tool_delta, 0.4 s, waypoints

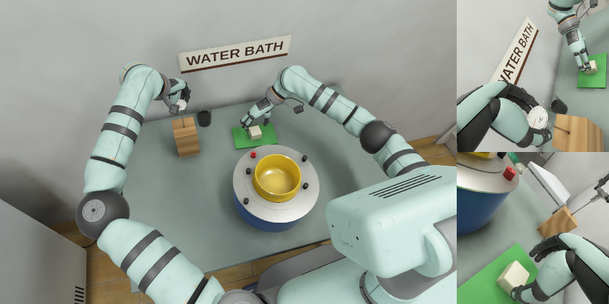R 103 803 592, -3 100 -1, -95 -3 -32, 53, tips 12 6 105, 18 72 105, 3 73 105. L -127 645 548, 1 100 2, -45 2 -89, 35, tips 12 -14 104, 18 -62 105, 3 -62 105. Base. Camera 870, 1 85 52, 100 -1 0

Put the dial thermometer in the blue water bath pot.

R500500500500500500501t500500500i500500500m500500500 L510496423500500501485t501487498i499509498m500504499 B500500500
